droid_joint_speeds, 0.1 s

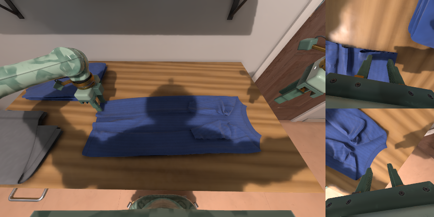R joints 138 83 -114 115 -115 101 -45, 474 -403 915, 18 10 -98, 71 -70 6, 38. L joints 95 54 -87 103 116 -104 -8, 529 276 795, -1 0 -100, 100 0 -1, 39. Torso joints 188. Base. Head 0 54. Camera 209 0 1210, 58 0 -81, 0 -100 0

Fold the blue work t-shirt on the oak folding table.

[0.00, 0.00, 0.00, 0.00, 0.00, 0.00, 0.00, 0.65, -0.11, -0.02, -0.01, 0.01, -0.14, 0.10, -0.01, 0.65, 0.000, 0.000, 0.000, 0.00, 0.00, 0.00]
